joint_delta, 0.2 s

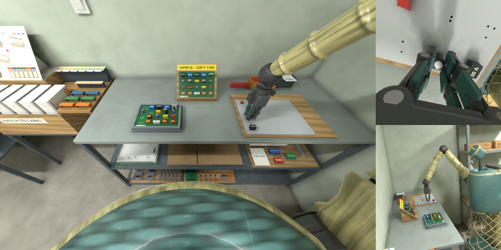R joints 154 27 -3 121 -41 -37 114, 604 -380 54, 0 -1 -100, -100 7 0, 18. Torso joints 510. Base. Camera 128 -6 554, 65 -5 -76, -7 -100 0

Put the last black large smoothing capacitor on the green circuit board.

R505500500500502496498482 B500500500
